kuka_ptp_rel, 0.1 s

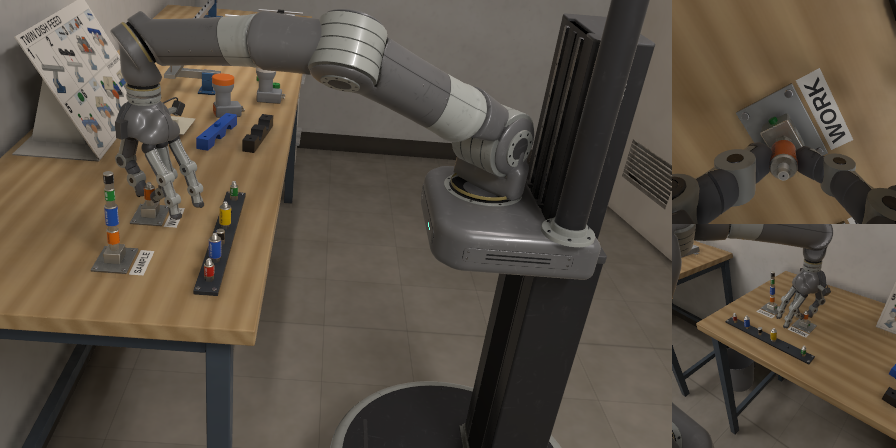R joints -40 59 -70 81 28 93 151, 693 17 938, 0 0 -100, -86 51 0, 13, tips 0 -20 175, 30 94 176, 0 17 178, -30 94 176. Torso joints 704. Base. Camera 367 1215 1541, -2 -88 -48, -100 -1 8

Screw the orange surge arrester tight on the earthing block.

PTP_REL {A1 -0.13, A2 0.00, A3 -0.11, A4 0.11, A5 0.09, A6 0.06, A7 0.53}
GRIP(0.0)
